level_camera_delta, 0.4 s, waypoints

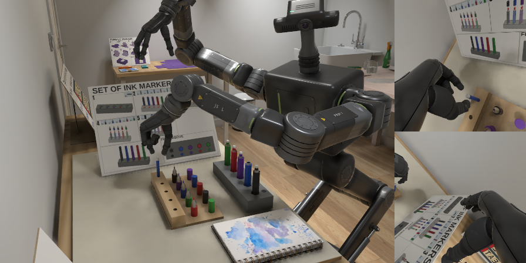R -140 164 1188, 0 100 0, -81 0 -58, 96, tips 15 -12 123, 21 106 124, 4 106 125, -13 107 122, -28 104 102. L -121 402 928, 1 100 0, 95 -1 -31, 11, tips 15 -28 124, 15 -65 126, 7 -43 74, -10 -40 66, -21 -39 60. Base. Camera 536, -1 35 94, 100 2 0

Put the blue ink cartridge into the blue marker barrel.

R500500500500500500500 L497511499500499500501t500500500i500500500m500500500r500500499l500500500 B500500500
